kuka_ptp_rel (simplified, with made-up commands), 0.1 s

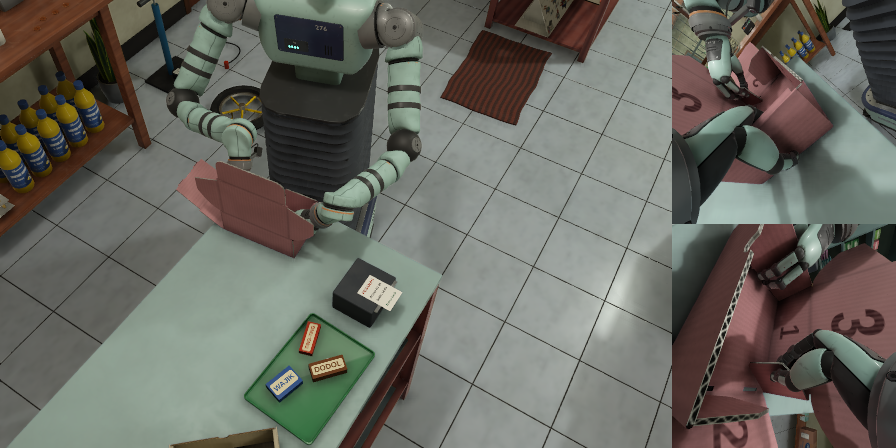R joints 42 28 -40 107 42 -93 33, 527 -87 851, 31 -32 -90, 73 69 0, 0, tips 14 34 104, 18 43 105, 3 44 105. L joints 51 23 -24 70 105 -105 -35, 530 96 819, 0 0 -100, 14 99 0, 28, tips 13 -29 103, 17 -70 107, 4 -69 105. Torso joints 237. Base. Camera 1463 382 2180, -58 -13 -80, -23 97 2

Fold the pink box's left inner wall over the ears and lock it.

L: GRIP(10.6)
L: SET_thumb({thumb_x 0.1, thumb_y -2.1, thumb_z -0.3})
L: SET_index({index_x 0.0, index_y 1.6, index_z -0.3})
L: SET_middle({middle_x 0.0, middle_y 1.6, middle_z -0.4})
